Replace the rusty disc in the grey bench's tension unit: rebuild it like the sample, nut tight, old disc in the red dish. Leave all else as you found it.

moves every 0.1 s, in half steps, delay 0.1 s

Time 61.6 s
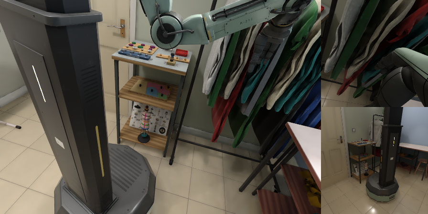C537 R598553408500600500555500584115t519487648i527625649m505626650r484626645e508531393

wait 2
Ri501500500m501500500r500488501
Ri502500500m502500500r500451492
Ri503500500m502500500r502430465
Rm502500500r503442438
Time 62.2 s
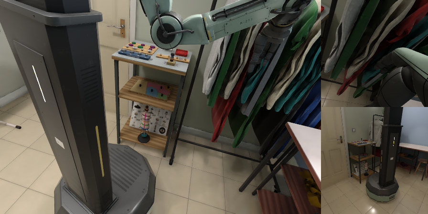C537 R598553408500600500555500584115t519487648i529625649m507626650r483589642e508531393

Rr503475446
Rr501496472
Rr500500492
Ri500499500r500500498
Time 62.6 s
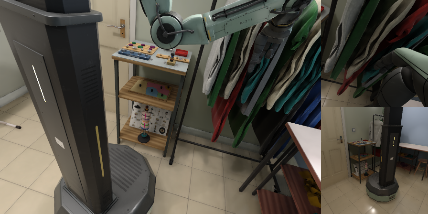C537 R598553408500600500555500584115t519487647i530625649m508626650r487549581e508531393

R493500501t500504501i500494501m500496500
R484502502t500507501i500491501m500493500
R468506505500498500500t500509501i500489500m500490500
R449510509500494500500t500510500i500490500m500490500
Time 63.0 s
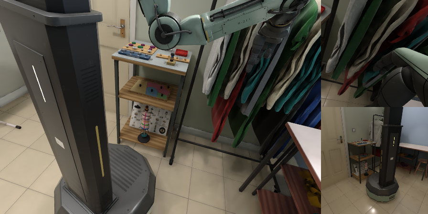C537 R596554408500600500555500584107t520493649i530617650m508620650r486549580e507531393

R429514512500494500500t500510500i500490500m500489500
R411516514500494500500t500510500i500490500m500489500
R400518520500492500500t500510500i500490500m500489500
R397518522501492501500t500511500i500490500m500490500
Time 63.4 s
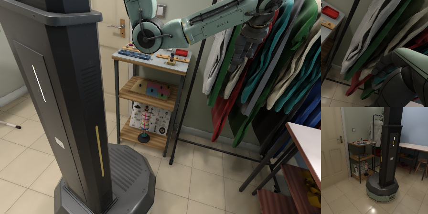C537 R579557410501600500550500586080t520505649i530603650m508606650r486549580e494537395

R401518532500492503500t500511500i500489500m500490500
R407516546500490503500t500510500i500490500m500489500
R417512565500490503500t500510500i500495500m500495500
R429508576501492501500t500502500i500497500m500495500
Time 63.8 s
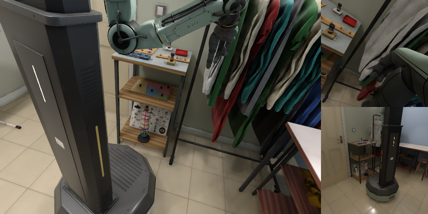C537 R557560419500600500545500589054t520519649i530590650m508592650r486549580e474541399

R443504587501494501500t500503500m500496500
R454500595500494500500t500502500i500497500m500498500
R463498601501494501500t501515497i500492498m500494498r500500497
R467496602501494501500t500502500i501500500m500499500r500499500
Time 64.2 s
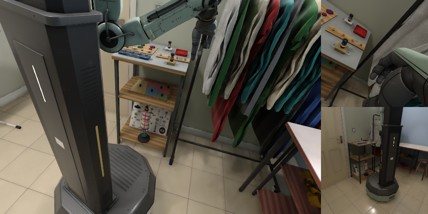C537 R545561439500600499540501592046t520523649i530587650m508589650r486549580e462542401

R469496601r500500501
R467496602503496500500
R467496602503494500500i500502500m500501500
R469496601503494500500
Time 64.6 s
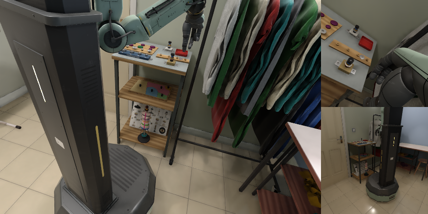C537 R537560461500600499537501593044t520525649i531587650m508588650r486548580e461542400

R473496591503496500500
R478496577503496500500
R485498555
R491498535
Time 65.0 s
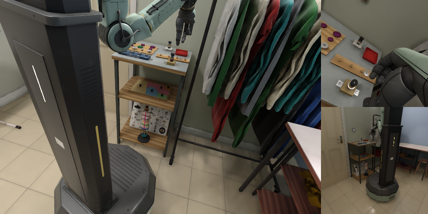C537 R531559479500600499533501594045t520525649i531588650m508588650r486548580e465542403

R496498518
hold
hold
Rt500501500
R499502501501506501500t500504500i500496500m500497500
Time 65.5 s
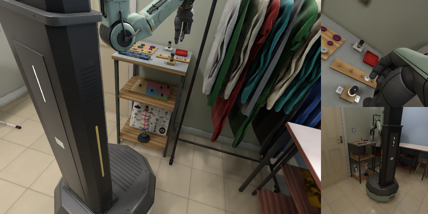C537 R530559483500600500534500594045t520525649i531588650m508588650r486548580e466542404

R499506504500516500500t500506500i500495500m500495500
R497508503500526500500i500495500
R496510504500532500500t500501500i500499500m501500500
R496512504500534500500t500509498i499495499m500496499r500500498
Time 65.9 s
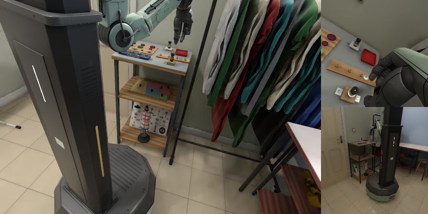C537 R530560483500600500544500590035t520530649i531584650m508584650r486548580e464542403

R496512507501534499500t500501500i500499500m500499500r500500499
R494512506501534499500t500503500i500498500m500498500
R496512504500534500500t501510498i499495499m500495499r500500498
R497512506500534500500t500498500i500500501m500499500r500500501
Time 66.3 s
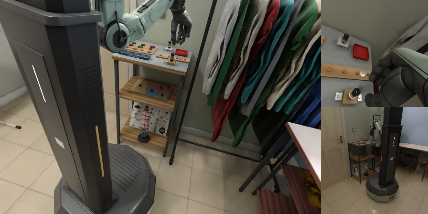C537 R529563484500600500566500575029t520533648i531581650m508582649r486549579e461542400

R496512504500534500500i500502501
R496512504499534499500
R494512506499534499500
R496510507500534500500
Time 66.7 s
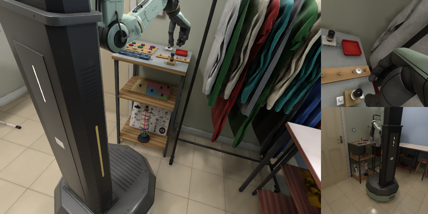C537 R528566485500600500584500555030t520532648i530581650m508581649r486548580e461542399

R497512506500534500500
R496512504500534500500
R496512504500534500500
R496510504500528500500
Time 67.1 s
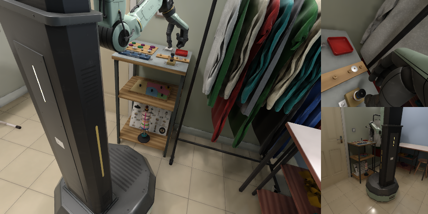C537 R527568486500600500595500531031t519532648i530581650m508581649r486549580e462542401

R496506504500520500500
R499504501
R500502500499502501500
hold
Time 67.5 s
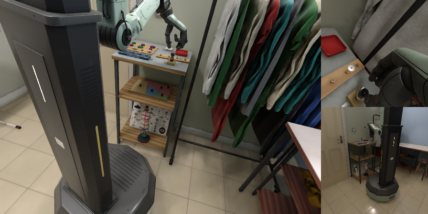C537 R526570487500600500599499515031t519532648i530581650m508581649r486549580e464542404

hold
R501510501
R503520503
R503532503
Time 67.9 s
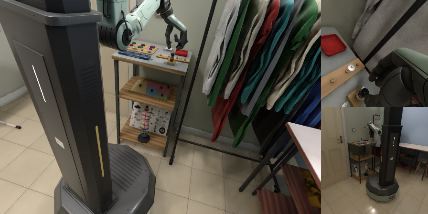C537 R526571487500600500599500515031t519532648i530581650m508581649r486549580e464542404

R501538501
R500534500
R500524500
R500512500
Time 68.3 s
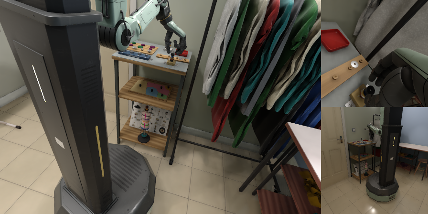C537 R527578488500600500599500515031t519532648i530581650m508581649r486549580e463542403

hold
hold
Rt500501500i500497499m500499500
Rt500504500i500493499m500496500
Ri500494500
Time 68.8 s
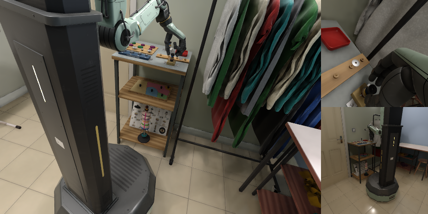C537 R527580488500600500599500515030t519532648i530581650m508581649r486549580e463542403

Rt500504500i500496500m500496500
Rt500503500i500496500m500496500
Rt500503500i500495500m500496500
Rt500498500m500496500
